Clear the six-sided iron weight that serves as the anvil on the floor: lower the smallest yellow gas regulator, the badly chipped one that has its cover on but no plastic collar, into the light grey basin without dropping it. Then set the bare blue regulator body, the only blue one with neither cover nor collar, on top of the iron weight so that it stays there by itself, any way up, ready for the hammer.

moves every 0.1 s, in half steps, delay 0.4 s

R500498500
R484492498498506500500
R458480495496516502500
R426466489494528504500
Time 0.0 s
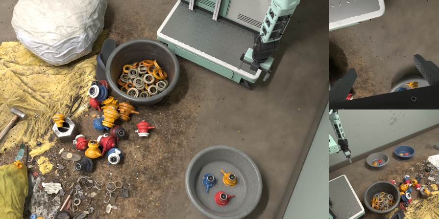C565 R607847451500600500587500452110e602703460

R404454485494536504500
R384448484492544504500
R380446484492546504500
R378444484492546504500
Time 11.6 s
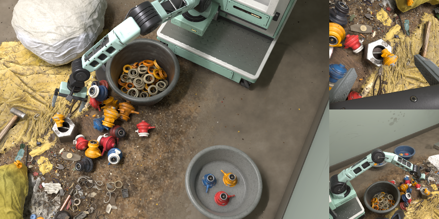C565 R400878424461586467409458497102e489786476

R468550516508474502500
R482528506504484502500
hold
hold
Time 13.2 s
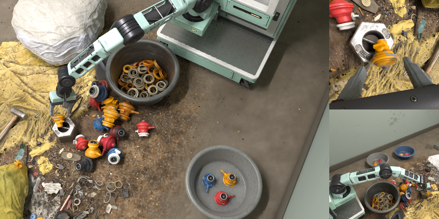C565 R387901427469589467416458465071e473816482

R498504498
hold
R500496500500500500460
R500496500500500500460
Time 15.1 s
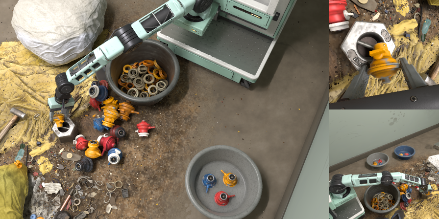C565 R384908424470589467416458465059e472828484

R569432435492492492500
R575450423490492490500
R577454419490492490500
R579458423490492490500
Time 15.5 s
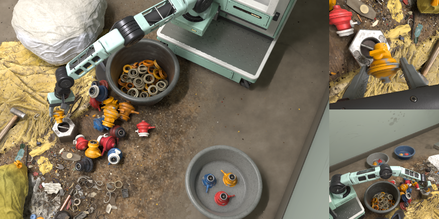C565 R388893423470589466416458465059e476809481

R583460423490492490500
R587464425490492490500
R591468425492490488500
R593472427492490486500
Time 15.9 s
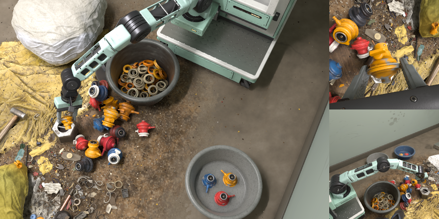C565 R405880406479588458416462462059e484797476

R593478433492490486500
R597480435492490488500
R599480437492490488500e538486477
R603482438494490486500
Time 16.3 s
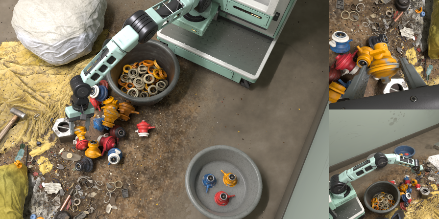C565 R423874391489587451415466459059e491792471

R605488444496490486500
R607488448496490486500
R607488450496490484500
R607490454496492484500
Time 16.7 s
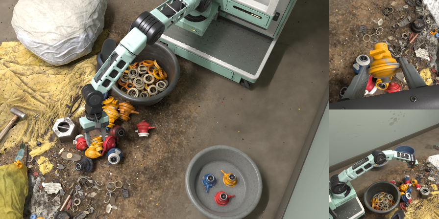C565 R443870377500584446415472455059e498789467

R611494456496490486500
R613494460496490486500
R611494464498490484500
R616496468500490484500
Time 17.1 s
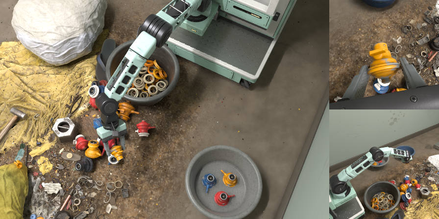C565 R466868367513582444416480450059e505788463

R614498472500488484500
R616498474500488484500
R608498476502490484500
R594498481502492486500
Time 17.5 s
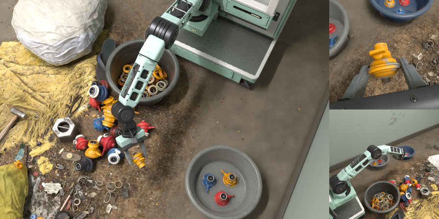C565 R486868359524579444418486445059e510787461

R570498485500494490500
R540496493498496494500
hold
R500496500
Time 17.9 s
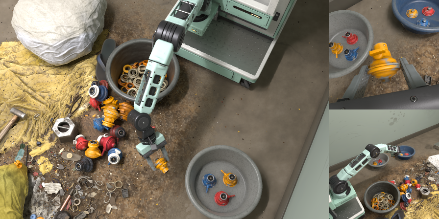C565 R512868353538576448421497438059e518788457

hold
hold
hold
hold
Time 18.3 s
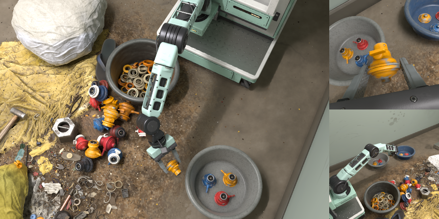C565 R519868352542574448423500436059e519789456

R500498502
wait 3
R526508506510502502500
R554522511520502504500
R578532517528502508500
R584534521532504510500
R594536521530506512500
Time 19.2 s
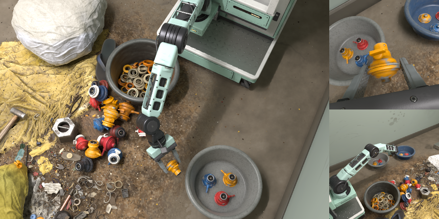C565 R519868352542574448423500437059e520789456

R594538523528506512500
R594540529530506514500
R594540533530508516500
R595540535528508518500
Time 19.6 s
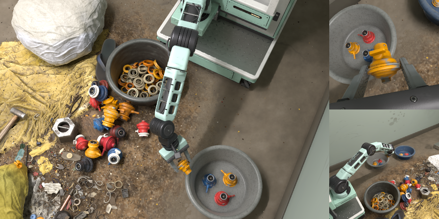C565 R535875356537586464421509439059e536789452

R589542535526508520500
R576558531522508520500
R558572525518506516500
R532582516510504508500
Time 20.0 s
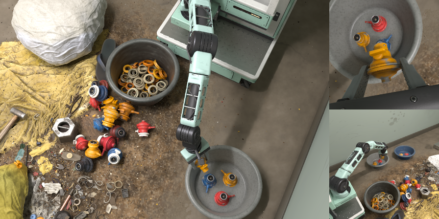C565 R555884362526595481417512446059e554793449

R518584508
R508586504
R504586500
R500574500
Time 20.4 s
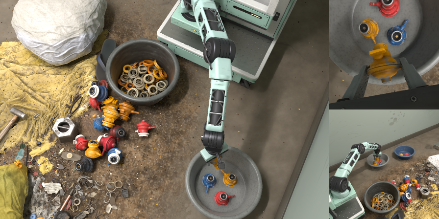C565 R569897368514599495413510452059e566805448

R500560500
R498530500
R498510500
hold
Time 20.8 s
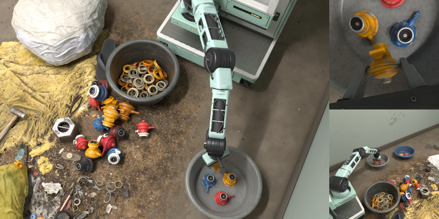C565 R571916369513599496413510452059e566818446

hold
R500498500
R500502500500500502500
R500506500
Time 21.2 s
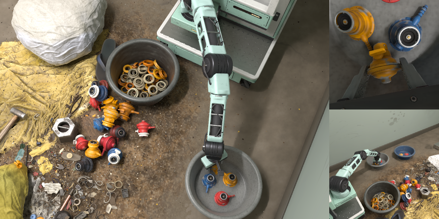C565 R571922369513599495413510452059e565822446

R500508500
R500506498
R500506498
R500508500
R500508500
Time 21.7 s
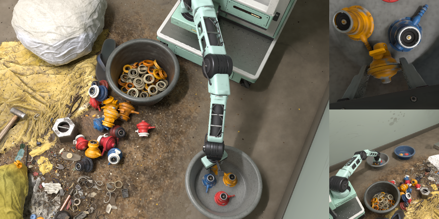C565 R571923369513599495413509452059e565824446

R500508500
R500510500
R500510500
R500494500
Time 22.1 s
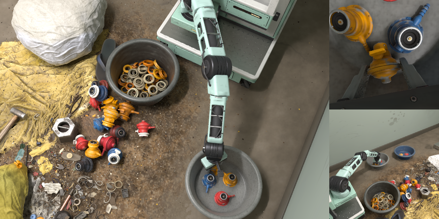C565 R571925368513599495413509452059e565825446

R500492502
hold
hold
hold
